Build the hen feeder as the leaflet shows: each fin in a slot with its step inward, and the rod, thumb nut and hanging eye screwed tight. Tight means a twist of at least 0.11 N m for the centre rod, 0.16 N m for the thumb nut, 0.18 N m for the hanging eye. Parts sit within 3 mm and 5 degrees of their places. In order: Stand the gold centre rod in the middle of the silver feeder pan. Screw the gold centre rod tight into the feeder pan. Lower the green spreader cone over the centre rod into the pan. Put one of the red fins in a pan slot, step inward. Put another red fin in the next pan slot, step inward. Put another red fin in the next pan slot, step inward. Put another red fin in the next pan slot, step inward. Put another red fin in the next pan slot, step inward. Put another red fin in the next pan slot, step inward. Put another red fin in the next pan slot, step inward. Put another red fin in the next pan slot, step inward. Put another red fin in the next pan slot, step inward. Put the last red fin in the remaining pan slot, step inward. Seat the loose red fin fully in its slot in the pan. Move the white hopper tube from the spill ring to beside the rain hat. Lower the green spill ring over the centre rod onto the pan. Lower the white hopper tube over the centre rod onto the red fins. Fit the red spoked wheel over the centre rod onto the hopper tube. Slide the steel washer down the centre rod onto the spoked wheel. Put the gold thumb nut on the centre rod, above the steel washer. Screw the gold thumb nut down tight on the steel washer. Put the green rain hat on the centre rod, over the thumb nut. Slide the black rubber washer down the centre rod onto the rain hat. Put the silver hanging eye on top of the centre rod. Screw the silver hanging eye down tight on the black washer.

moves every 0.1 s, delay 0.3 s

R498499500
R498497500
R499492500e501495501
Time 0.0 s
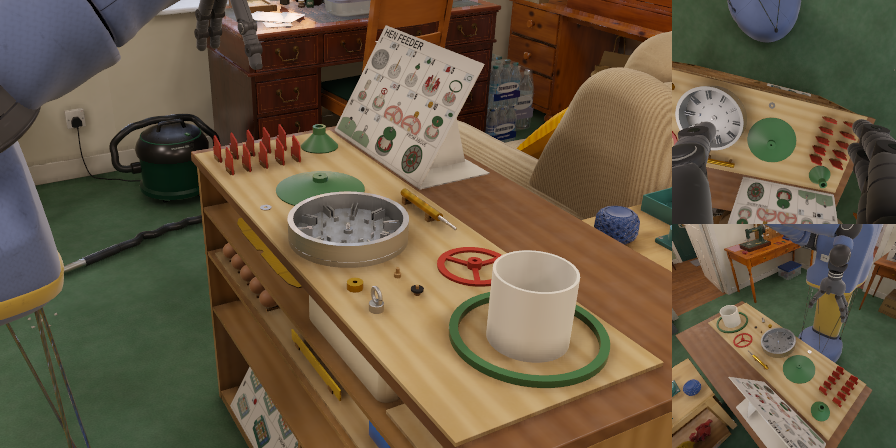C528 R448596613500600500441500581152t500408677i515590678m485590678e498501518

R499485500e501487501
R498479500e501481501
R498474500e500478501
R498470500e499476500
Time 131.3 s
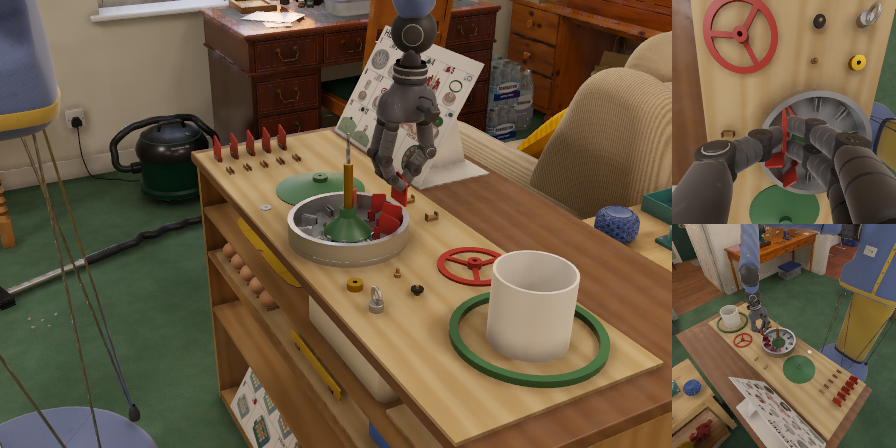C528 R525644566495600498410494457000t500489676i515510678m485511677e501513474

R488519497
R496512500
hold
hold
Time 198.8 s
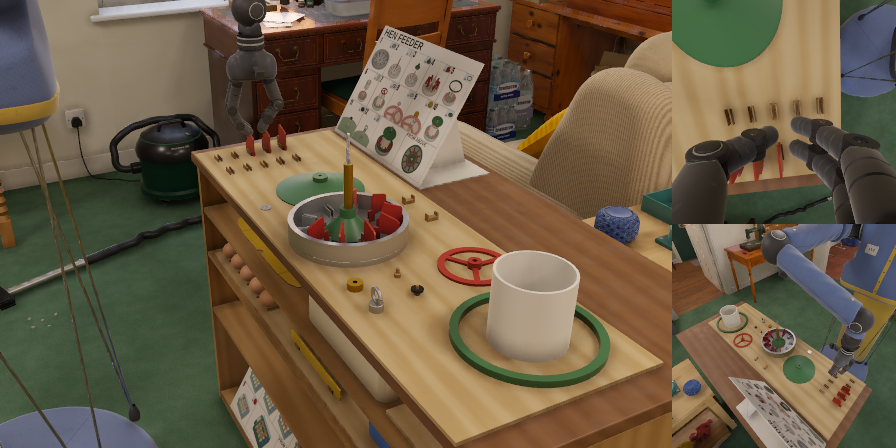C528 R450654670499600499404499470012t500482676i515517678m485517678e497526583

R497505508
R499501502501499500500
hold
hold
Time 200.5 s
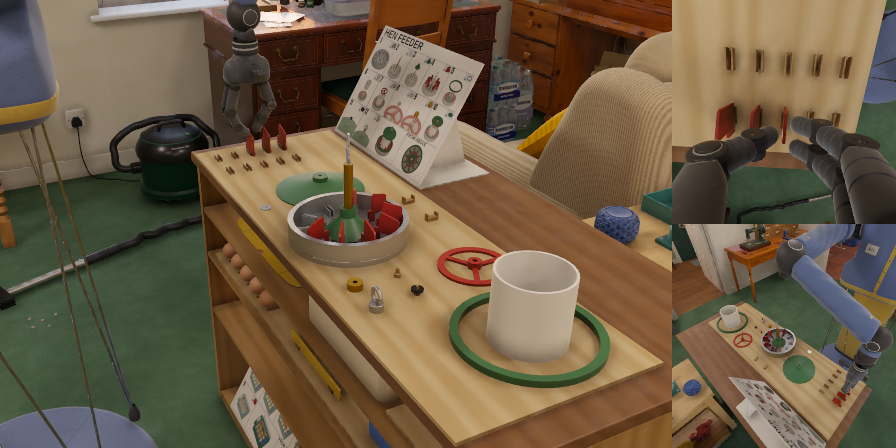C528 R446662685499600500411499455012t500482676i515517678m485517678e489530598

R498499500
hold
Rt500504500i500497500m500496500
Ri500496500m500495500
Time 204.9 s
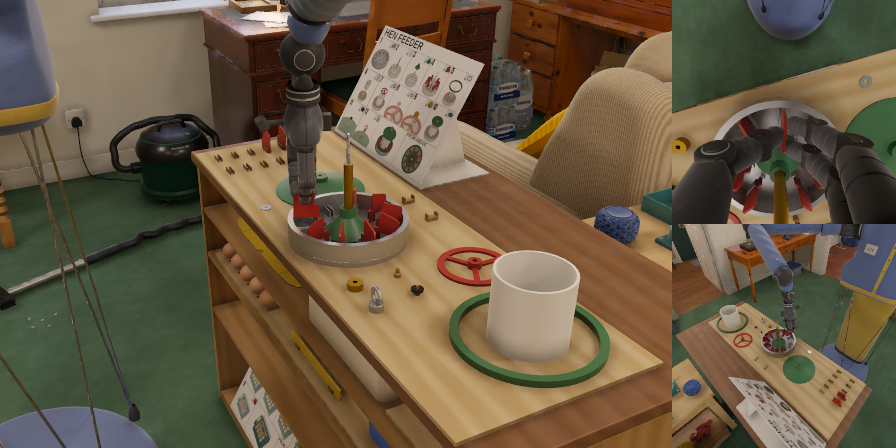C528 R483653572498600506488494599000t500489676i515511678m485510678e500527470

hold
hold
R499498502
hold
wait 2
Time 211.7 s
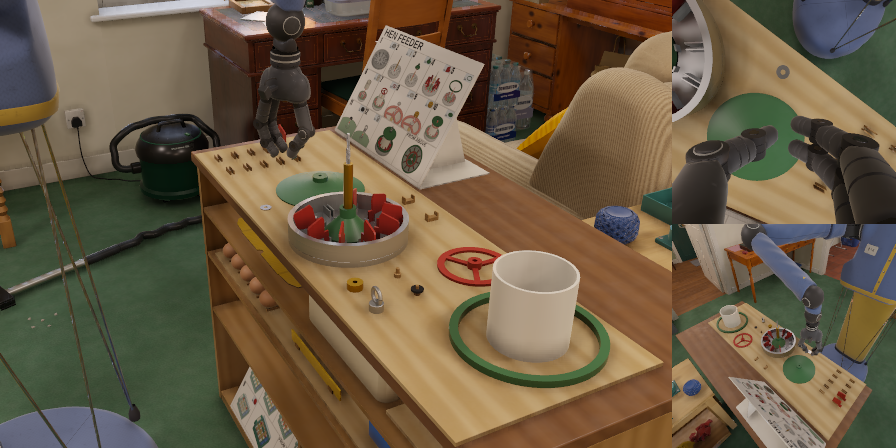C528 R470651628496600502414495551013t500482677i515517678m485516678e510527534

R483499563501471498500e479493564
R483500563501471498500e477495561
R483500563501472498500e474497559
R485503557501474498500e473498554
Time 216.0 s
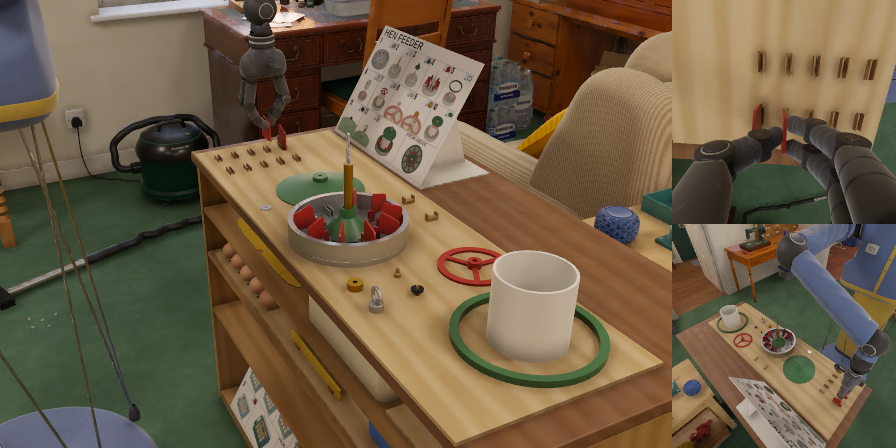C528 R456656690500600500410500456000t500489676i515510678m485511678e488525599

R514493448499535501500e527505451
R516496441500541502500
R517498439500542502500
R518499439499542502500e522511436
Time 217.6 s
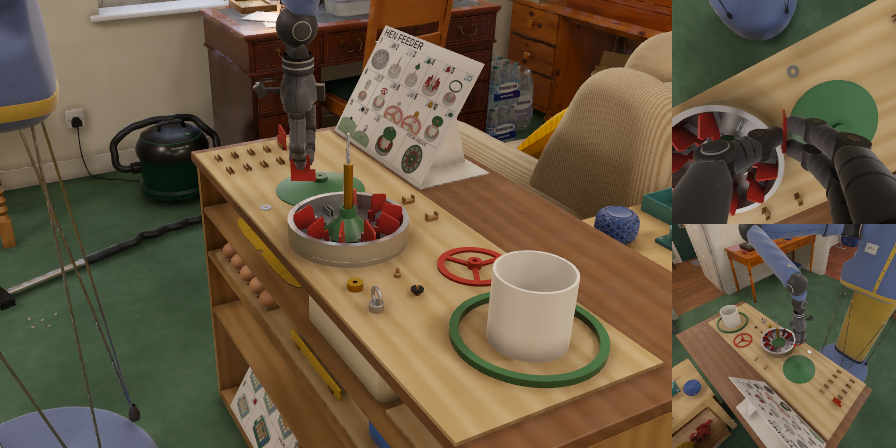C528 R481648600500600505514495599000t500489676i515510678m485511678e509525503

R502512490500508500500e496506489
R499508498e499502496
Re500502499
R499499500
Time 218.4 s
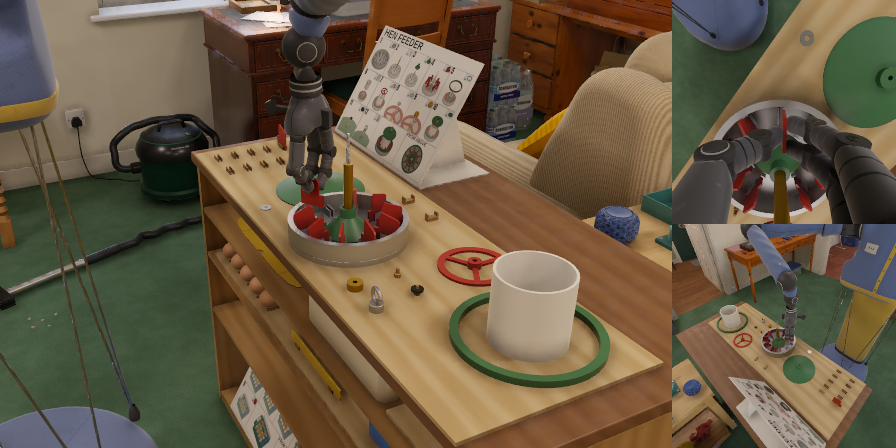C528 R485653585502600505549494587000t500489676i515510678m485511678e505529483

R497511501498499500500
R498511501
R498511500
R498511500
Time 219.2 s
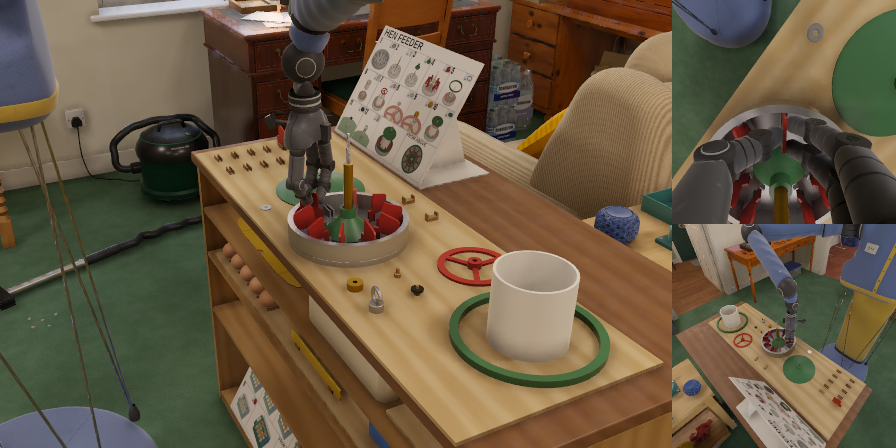C528 R485661585502600503547496588000t500489676i515510678m485511678e505534486

R498499500
hold
hold
R499499501
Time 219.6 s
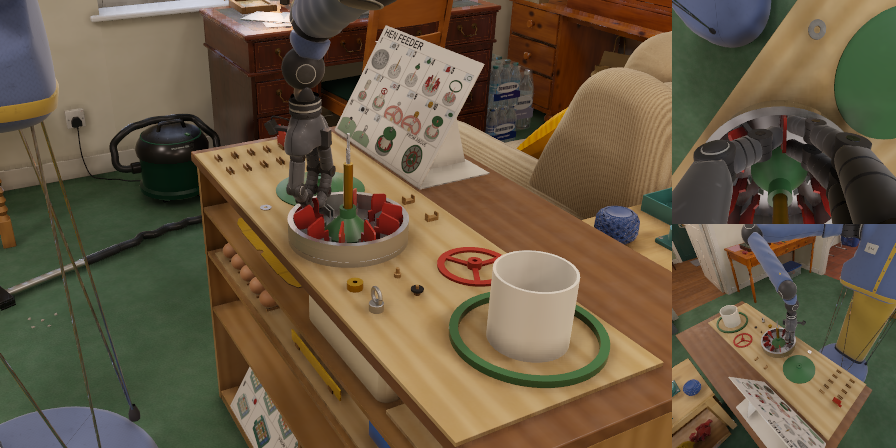C528 R485663585502600503547496588000t500489676i515510678m485511678e505535486

hold
R498499502
hold
hold
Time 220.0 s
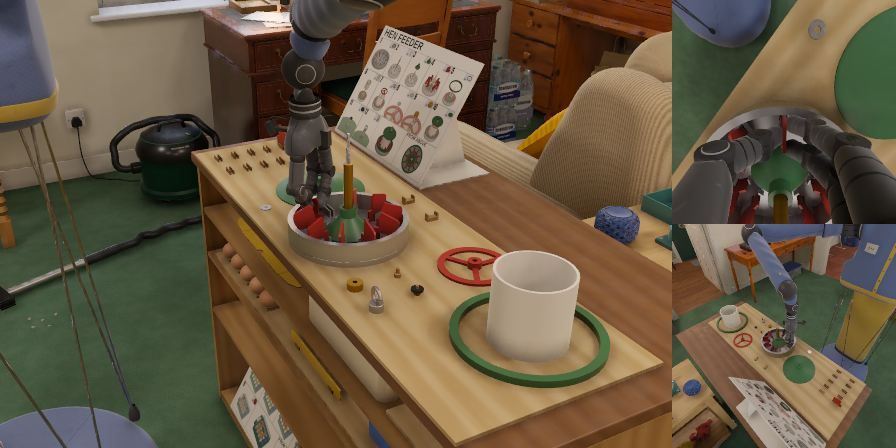C528 R485663585502600503547496588000t500489676i515510678m485511678e505536486

Rt500508497i500493497m500494498
Rt500503499i500498499m500498499
Rt500499500i500501500m500501500
R499498501t500498500i500502500m500502500
R499489501t500497500i500503500m500503500
R498480502500499500500t500496500i500505500m500504500
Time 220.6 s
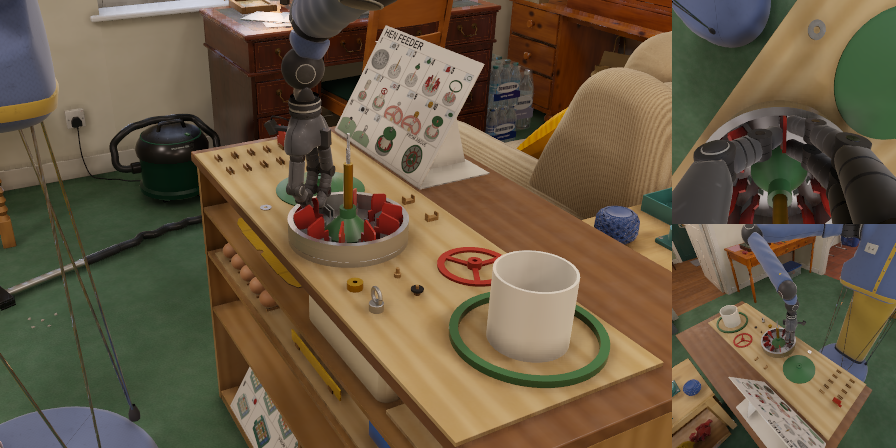C528 R485663585502600503547496588000t500488676i515511678m485511678e505536487

R497476506500496500500t500496500i500505500m500504500
R497478514500491500500t500497500
R494483530500480500500t500498500e507488527
R490490546499470500500
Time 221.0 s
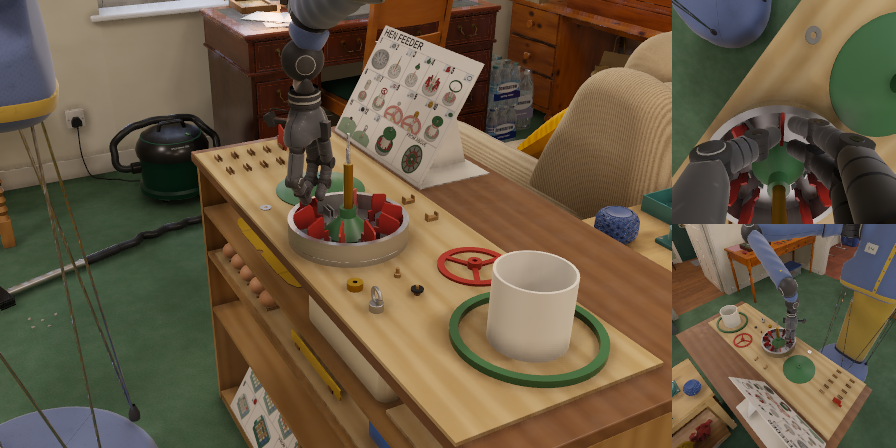C528 R484658585502600504546496589008t500484676i515514678m485515678e505534486

R488495558499463500500
R487498564499460500500
R486500564499458499500
R486500564500457499500
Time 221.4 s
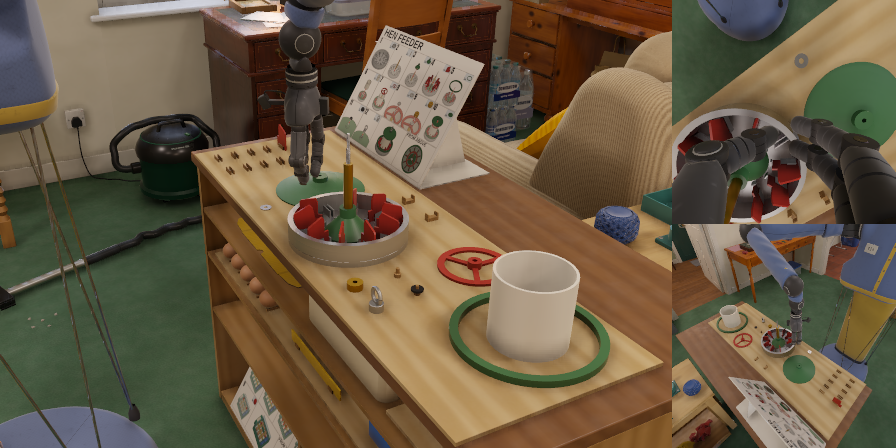C528 R482653600501600504515496599013t500482676i515517678m485517678e508529498

R487500564500458499500
R487500564500458499500e494488570
R486500564500458499500e490485570
R486499565500457499500e486489568
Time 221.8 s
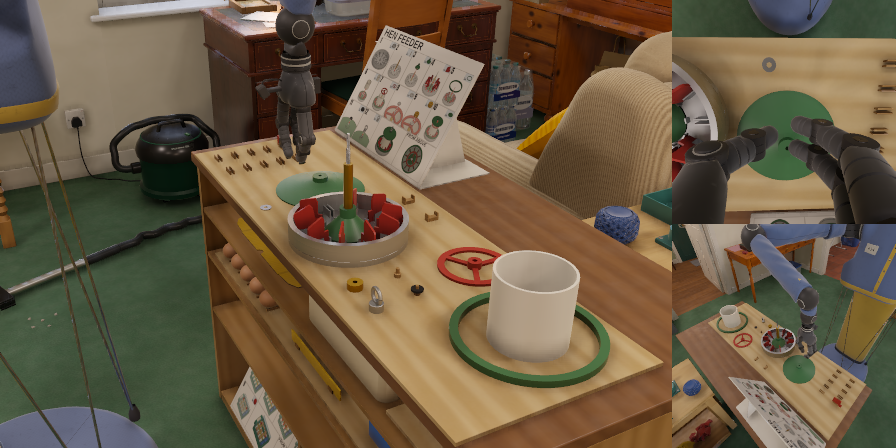C528 R477653627499600502455498589013t500482676i515517678m485517678e510529527

R486500565500457499500e482492567
R487500564500457499500e479491565
R487499564501457499500e475492563
R486500563501458499500e472493561
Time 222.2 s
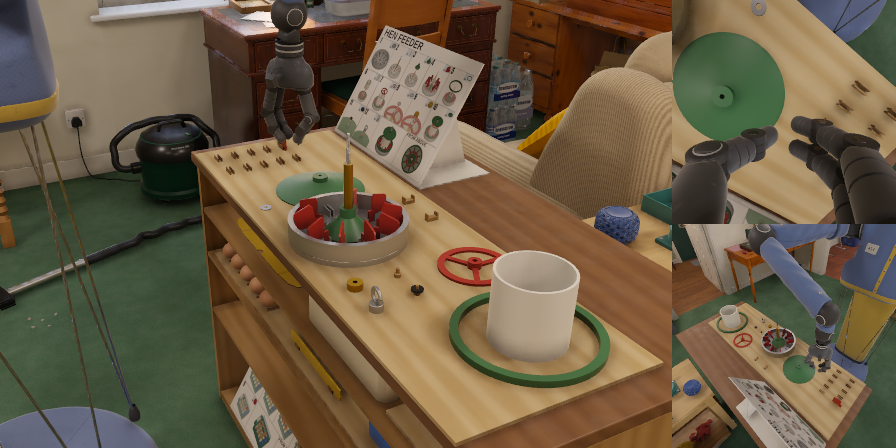C528 R472654654498600500411498546013t500482676i515517678m485517678e506524558

R487501558501462498500e471493556
R489502551501467498500e473494548
R492506536501476499500e479499534
R496507521501485499500e488504519
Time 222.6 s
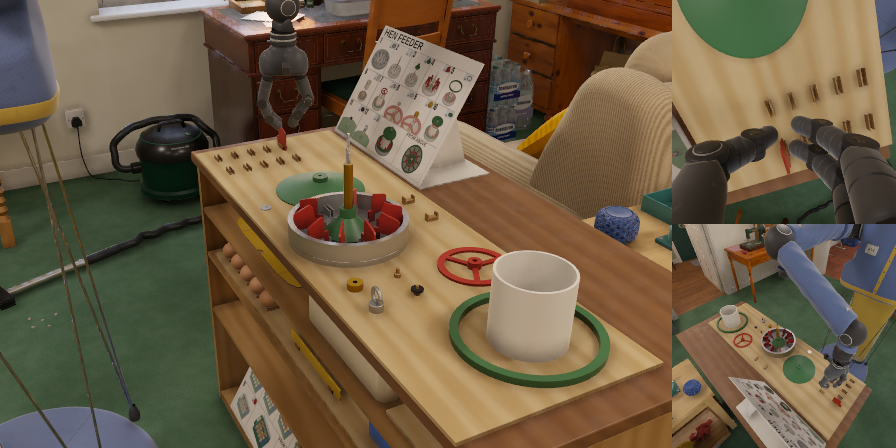C528 R468654681499600499401498486013t500482676i515517678m485517678e495520586

R498506508e496506507
R499500502501498500500
hold
hold
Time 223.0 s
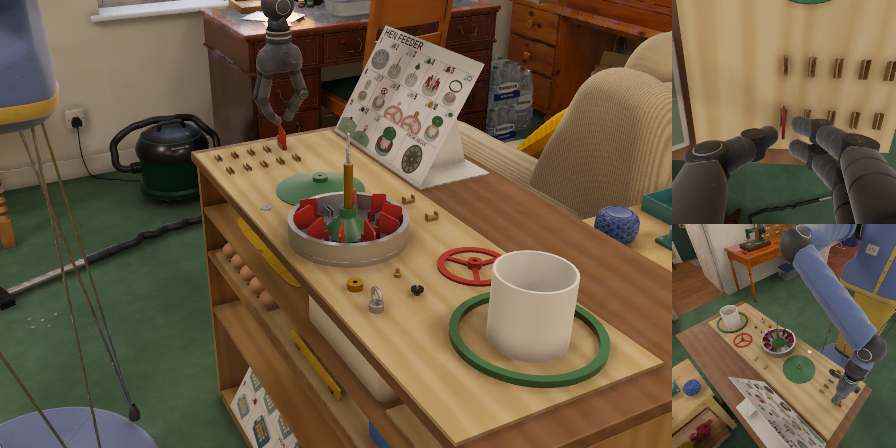C528 R465657695500600499410499456013t500482676i515517678m485517678e486519602

R499499500
hold
hold
R499499499
hold
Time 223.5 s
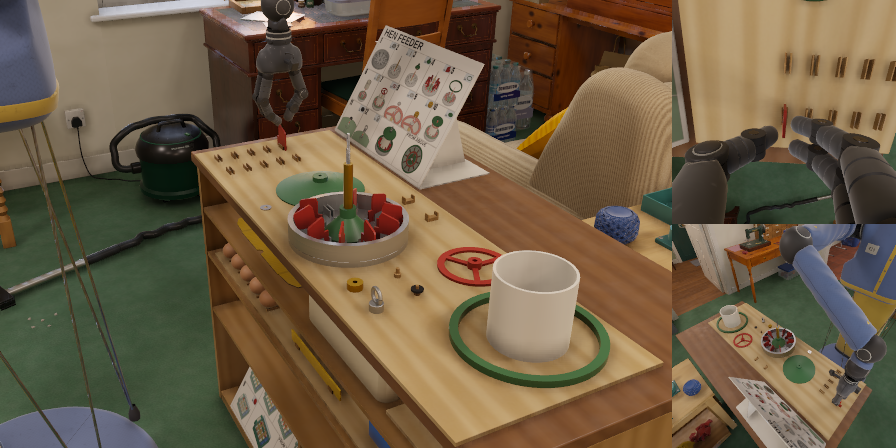C528 R465657695500600500410500456013t500482676i515517678m485517678e486519602

hold
hold
R499508500
R499518500
R498521500
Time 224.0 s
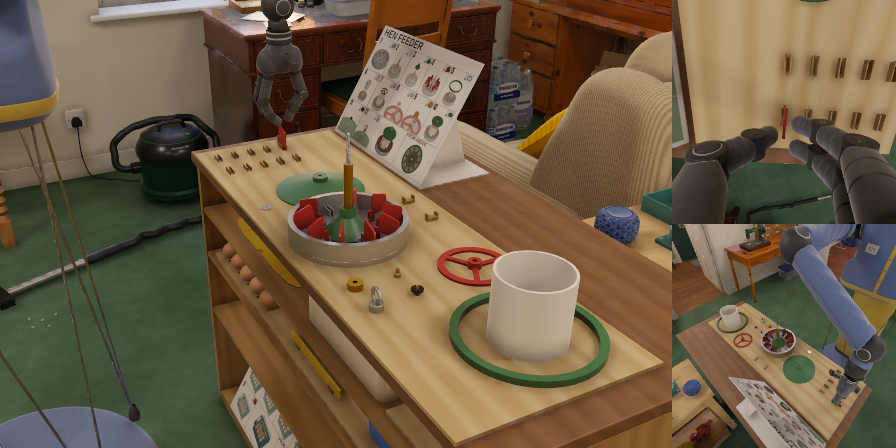C528 R465657695500600500410500456013t500482676i515517678m485517678e486519602

R498518501
R499509501
R499503500
R499499499
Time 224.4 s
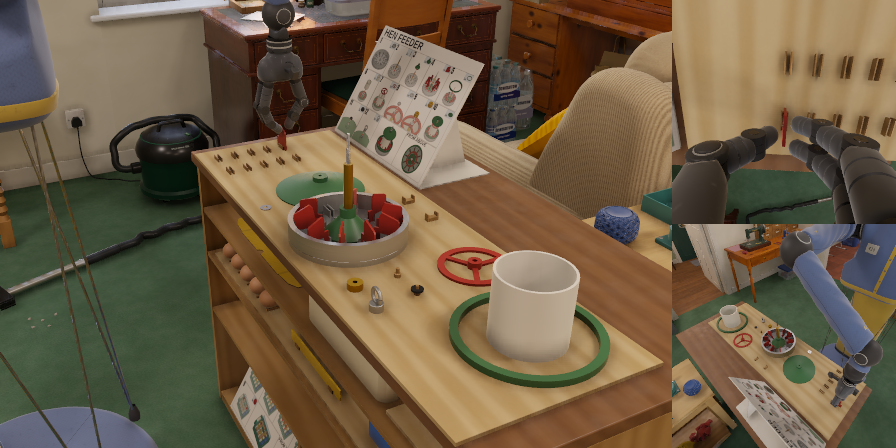C528 R465663695499600500410499456013t500482676i515517678m485517678e486524603

hold
hold
hold
Rt500505500i500495500m500495500
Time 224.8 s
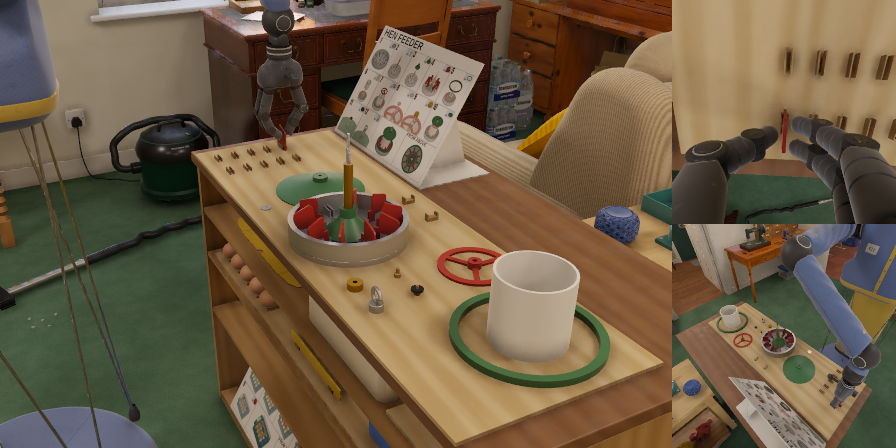C528 R465666695500600500410500456013t500482676i515517678m485517678e485526603

hold
Rt500505500i500495500m500495500
Rt500505500i500495500m500495500
Rt500505500i500495500m500495500
Rt500501500i500499500m500499500
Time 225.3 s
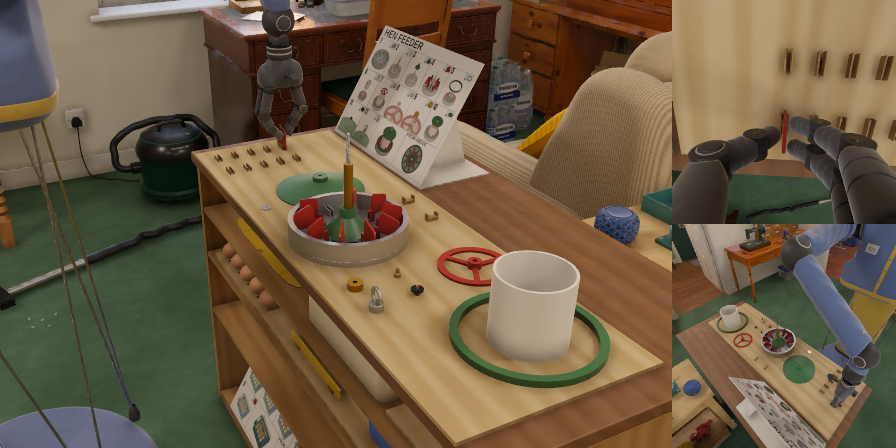C528 R465666695500600500410500456006t500485676i515514678m485514678e485525603

Rt500504498i500497498m500496498
Rt500509495i500493496m500493496
Rt500512494i500491496m500491496
R499497500t500511495
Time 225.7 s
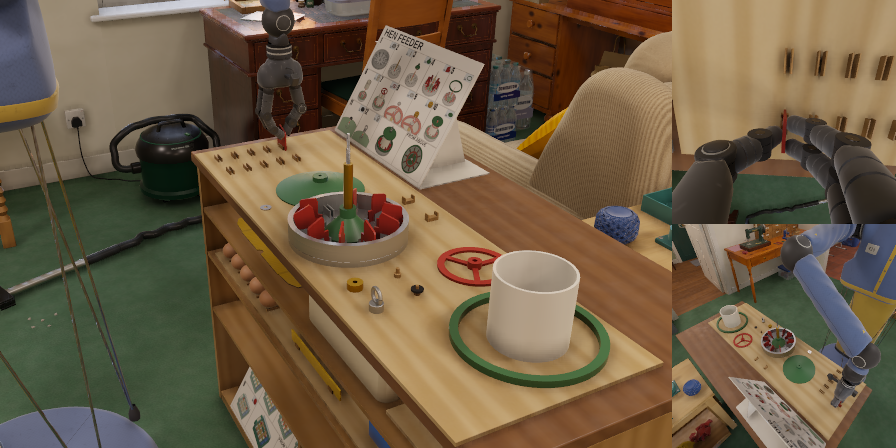C528 R465666695500600500410500456001t500488677i515511679m485511679e485525603

R499488500m500491496
R499478500
R499470500
R499466499500502500500
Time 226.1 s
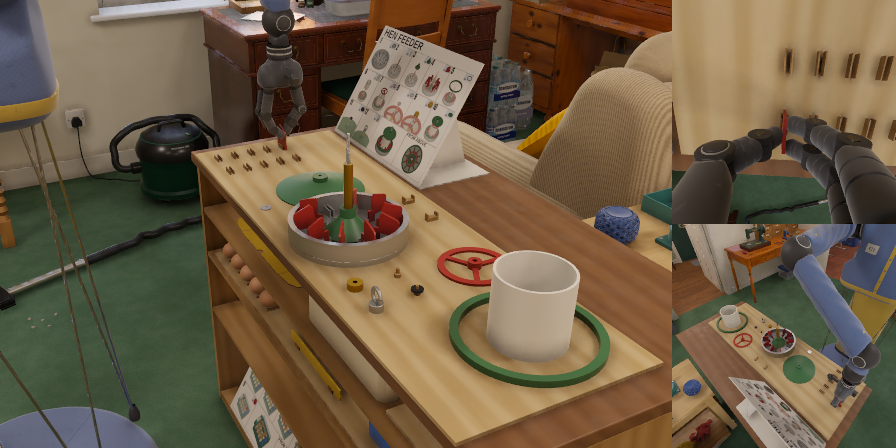C528 R465666695500600500410500456000t500489676i515511678m485510678e485525603

R501471491500508500500
R504479481500517500500
R509487469499527501500e519501469
R512492461499535501500e522506462
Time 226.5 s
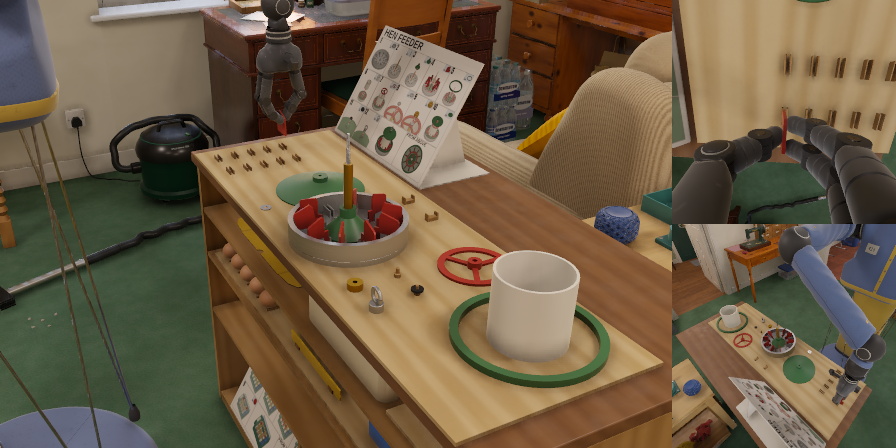C528 R465655694500600500410500457000t500489676i515511678m485510678e487518601

R513496456500540501500e523511456
R513498453500542501500e524515450
R513498452500543502500e522515448
R513499453499543502500
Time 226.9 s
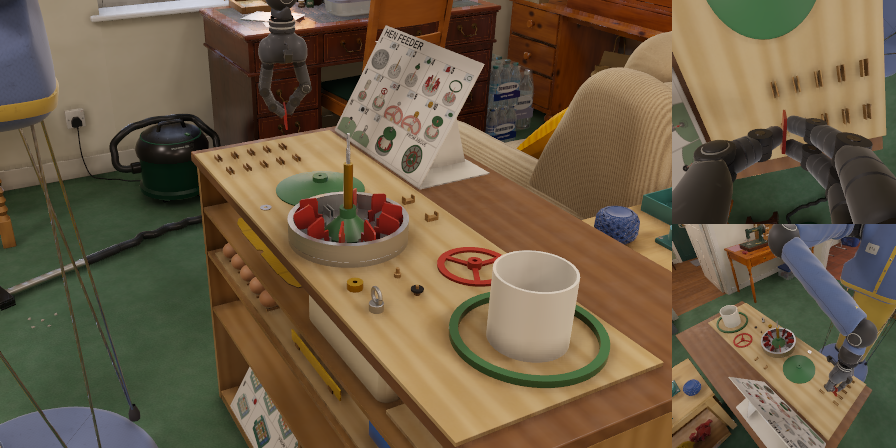C528 R469649683500600500400500492000t500489676i515511678m485510678e494517588

R512500455499542501500
R513499454500542501500
R513499454500543501500
R513500453500543501500
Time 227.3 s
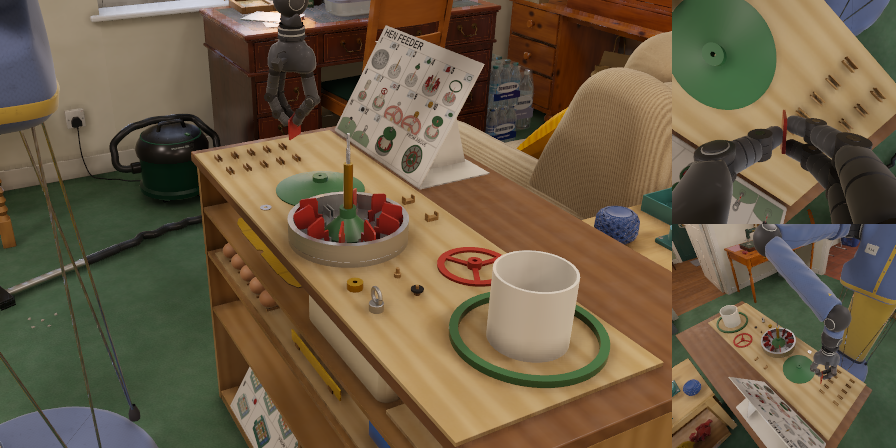C528 R474649663498600502414498551000t500489676i515511678m485510678e504522566

R513498454500543500500e507504450
R513499454500542500500e505487455
R513499454500542500500e504486455
R512500453500543500500e502498450
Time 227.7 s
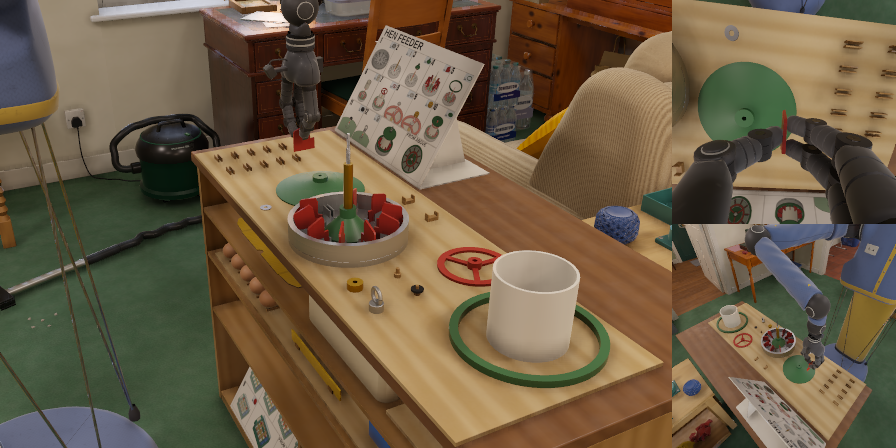C528 R480648643499600503461497592000t500489676i515511678m485510678e509529543

R513497453501543500500e500504447
R513499454501542500500e498506448
R513500454500542500500
R512500456500541500500
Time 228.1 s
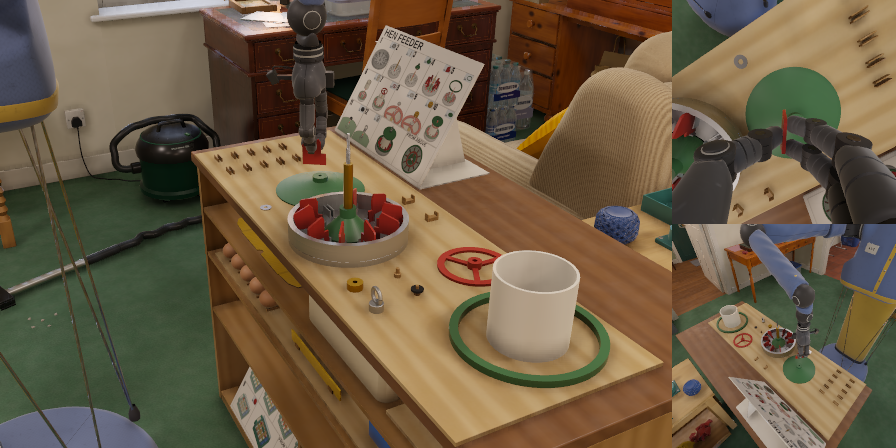C528 R486649623502600504522496597000t500489676i515511678m485510678e510525523

R510502462500536500500
R508505470500528500500e495504469
R505509482499517500500e497505485
R502511492499509499500
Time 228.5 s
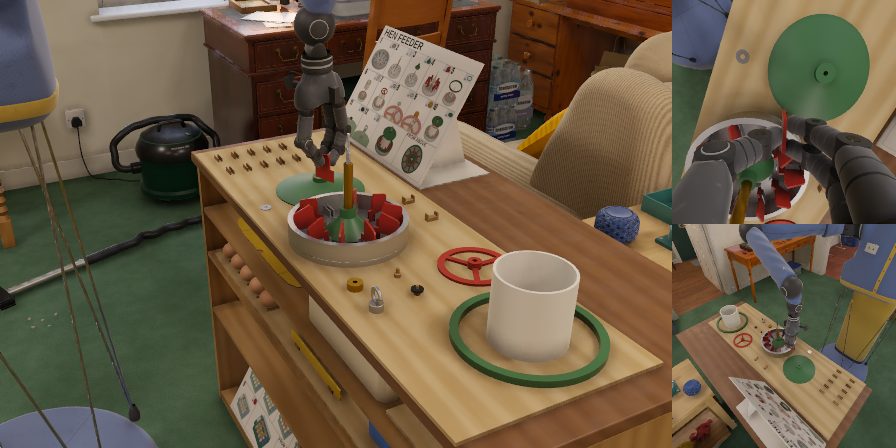C528 R492649603504600504574494567000t500489676i515511678m485510678e509528502

R500507499
hold
R499498500
hold
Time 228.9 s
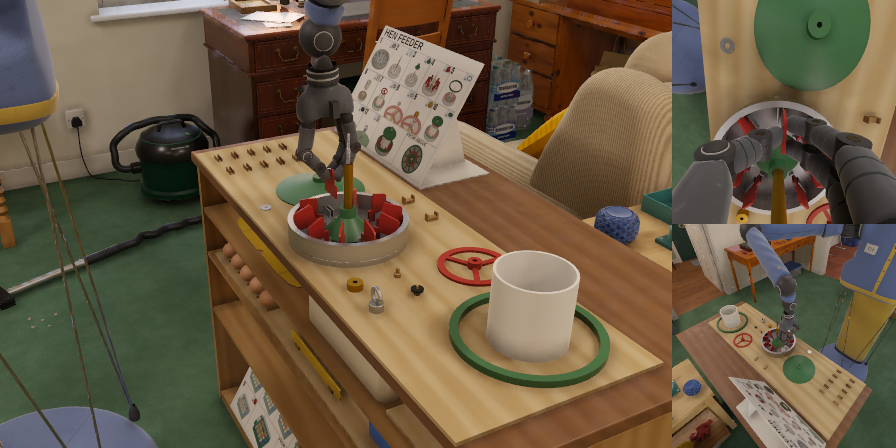C528 R495652594505600502590494543000t500489676i515511678m485510678e507530494

hold
hold
R498498502
hold
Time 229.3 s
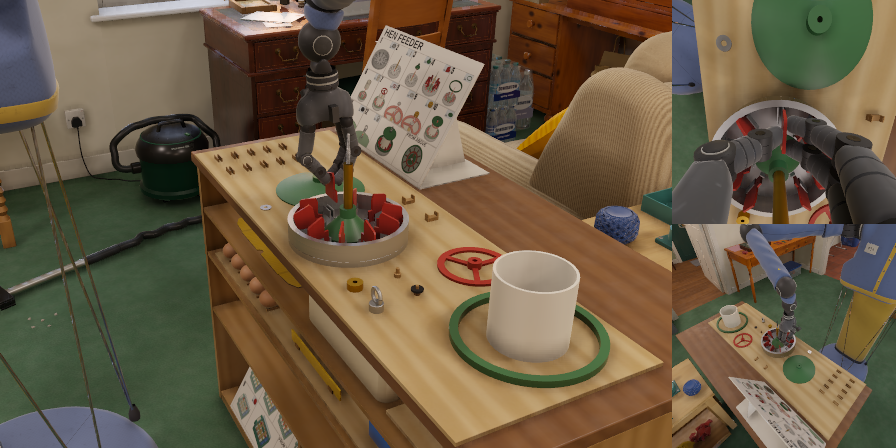C528 R494653594506600502590494542000t500489676i515511678m485510678e507531494

hold
hold
R498503500499498501500
R498508500499497502500
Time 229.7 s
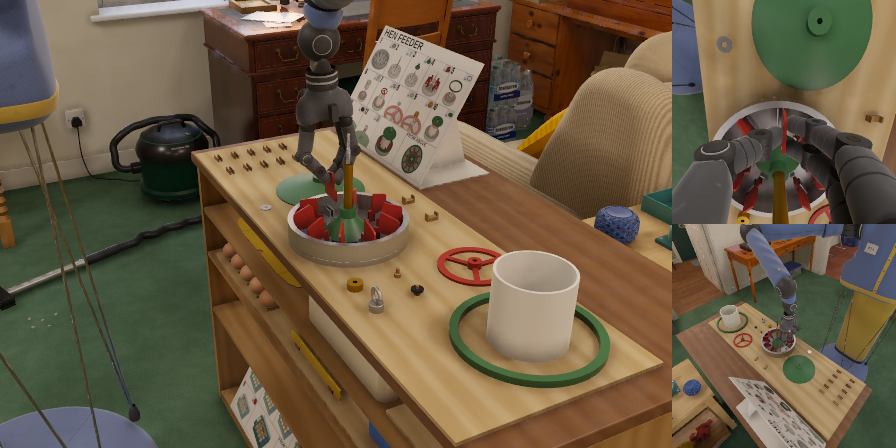C528 R494653594506600502590494543000t500489676i515511678m485510678e507531494

R498511501499498502500
R498511501
R498511502
R498510501
R498510501
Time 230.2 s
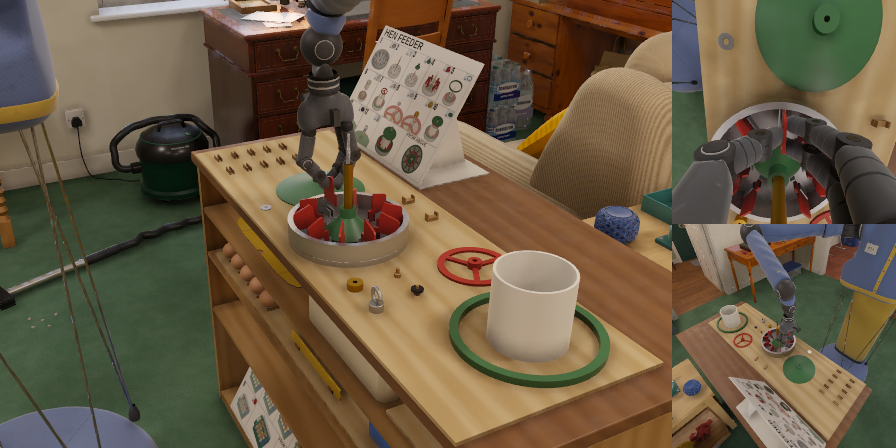C528 R494656594504600501589496545000t500489676i515511678m485510678e508532495

R498509500
R499506500
hold
hold
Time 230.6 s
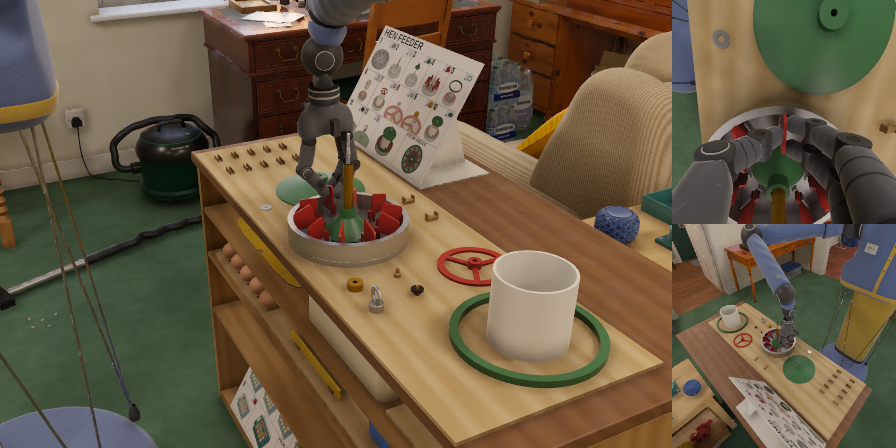C528 R494661594503600501589497545000t500489676i515511678m485510678e508536496

R499499500
hold
hold
hold
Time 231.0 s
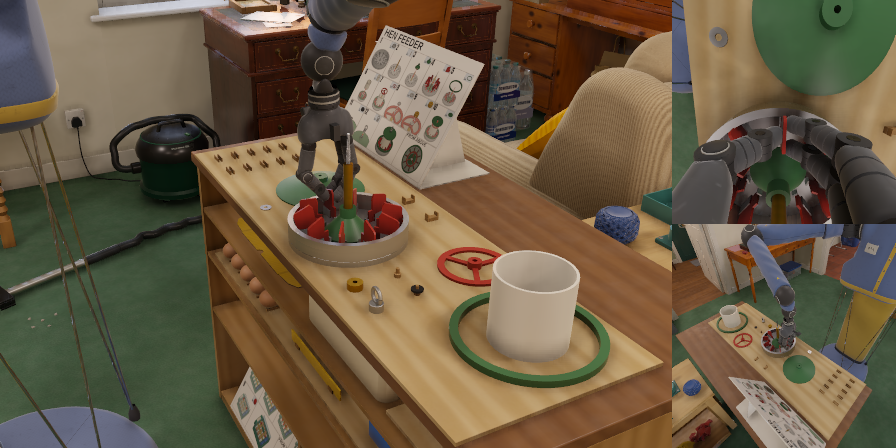C528 R494663594503600501589497545000t500489676i515510677m485510678e507537496

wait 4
Rm500492497
Rt500505498i500496499m500496499
R499500501t500499500i500501500m500501500
Rt500498500i500502500m500501500
R498499501t500498500i500503500m500503500
R498491501t500497500i500505501m500504500
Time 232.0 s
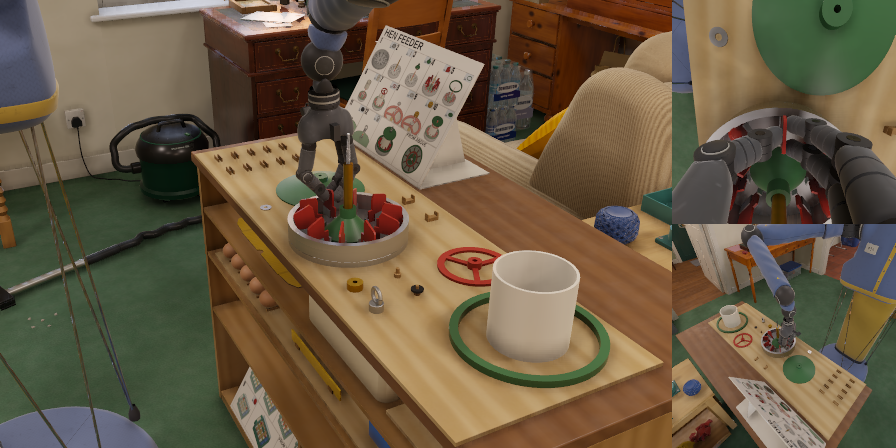C528 R494663594503600501589497545000t500488676i515510678m485511678e507537496

R498481500t500496500i500506501m500504500
R497474499499497500500m500504500
R494474498499493500500i500502500e500483498
R490481496498487499500t500499500e502472505
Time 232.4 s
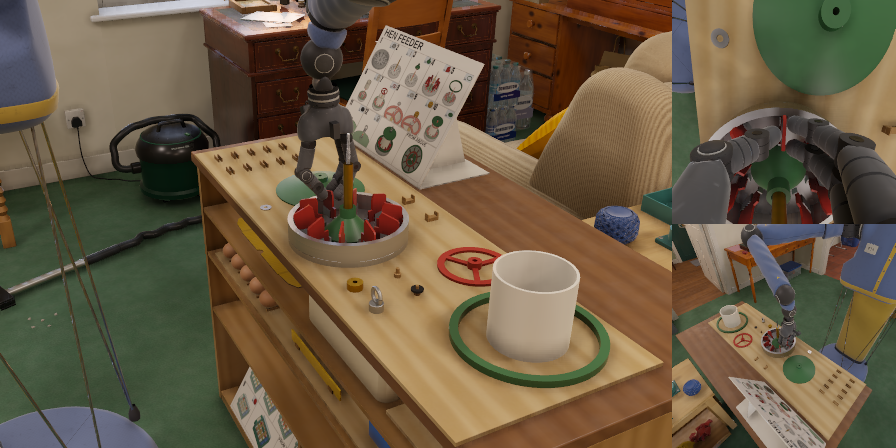C528 R494662594503600501589497545005t500485676i515513677m485513678e507536496

R486490493497482498500t500499500e502473508
R482495489495475497500
R480495486495469497500
R481498482495467497500e500495500
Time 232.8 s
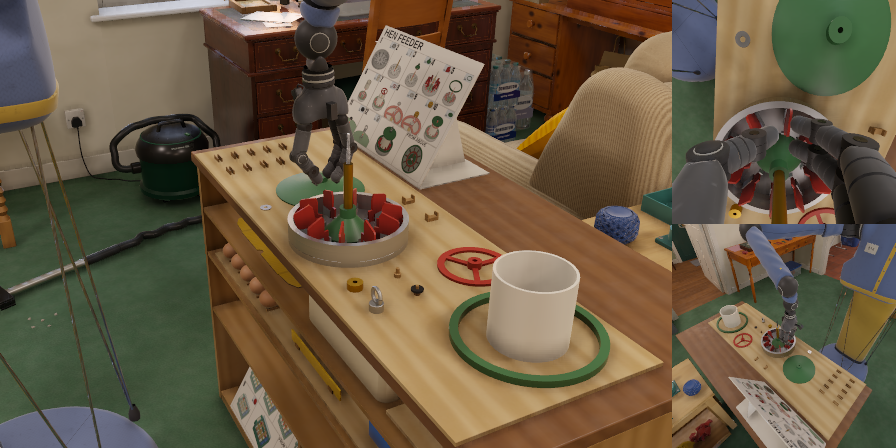C528 R491653593505600500582496557012t500482677i515517678m485517678e508528496

R485498479495467496500e499494495
R489498476496465495500e497495485
R492499473497464494500e495499475
R495498475498467494500e493498469
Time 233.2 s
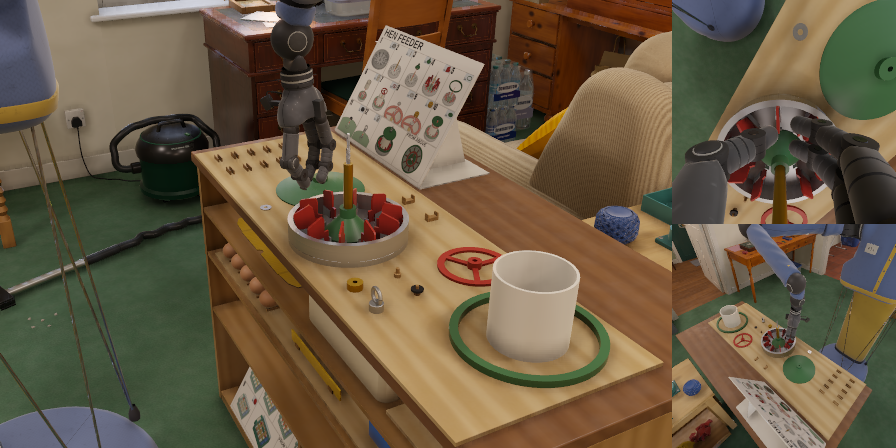C528 R484651586510599496549498587013t500482677i515517678m485517678e508523498

R496500478498472495500
R497504485498480497500
R498506492499488498500
R498505497500495499500
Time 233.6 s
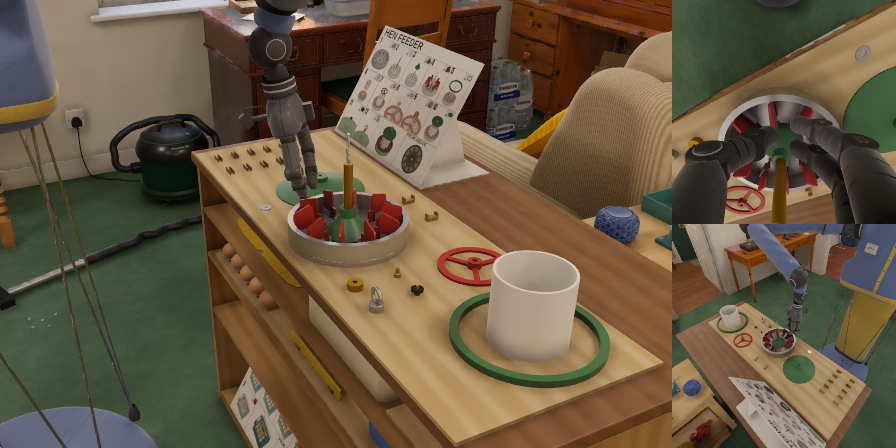C528 R482651576519598500502499600013t500482677i515517678m485517678e506521490

R498501499
hold
hold
R500507501502500500500
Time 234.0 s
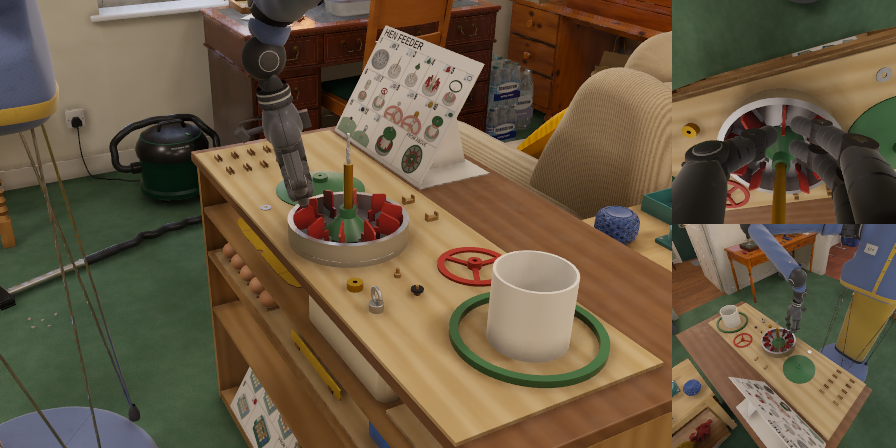C528 R481654572521598502486501599013t500482677i515517678m485517678e505523484

R501516501504499501500
R501519499504499502500
R500515500
R498509501
